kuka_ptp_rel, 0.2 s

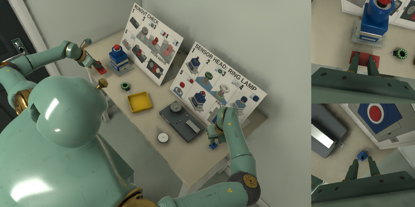R joints 79 29 -90 73 -129 93 -34, 549 -185 903, 1 0 -100, 78 -62 0, 30. L joints -18 74 12 92 -112 51 -26, 446 566 933, 57 -7 -82, -13 -99 0, 23. Torso joints 374. Base. Camera 33 -311 1827, 41 41 -81, 71 -70 0

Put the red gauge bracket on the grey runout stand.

R: PTP_REL {A1 -0.01, A2 -0.03, A3 0.00, A4 -0.10, A5 0.03, A6 -0.02, A7 -0.06}
L: PTP_REL {A1 -1.80, A2 2.20, A3 2.99, A4 3.46, A5 2.01, A6 2.80, A7 -2.52}
L: GRIP(0.0)
